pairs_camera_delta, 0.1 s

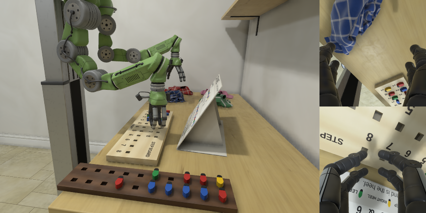R -11 76 859, -2 96 28, -26 -27 93, 18, tips 19 -17 146, 18 17 146, -18 17 146, -18 -17 146. L 105 -199 1431, -1 96 26, 73 19 -65, 126, tips 18 74 147, 18 -74 147, -18 -74 147, -18 74 147. Base. Camera 379, 1 -96 -27

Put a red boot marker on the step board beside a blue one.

R: position x=-10 y=+16 z=-57 rotation rx=-0.9 ry=+18.4 rz=+4.8 thumb thumb_x=+0 thumb_y=+0 thumb_z=+0 index index_x=+0 index_y=+0 index_z=+0 middle middle_x=+0 middle_y=+0 middle_z=+0 ring ring_x=+0 ring_y=+0 ring_z=+0 | L: position x=+0 y=+0 z=+0 rotation rx=+0.1 ry=+0.0 rz=+0.0 | base forward=+0 left=+0 turn_left=+0.0
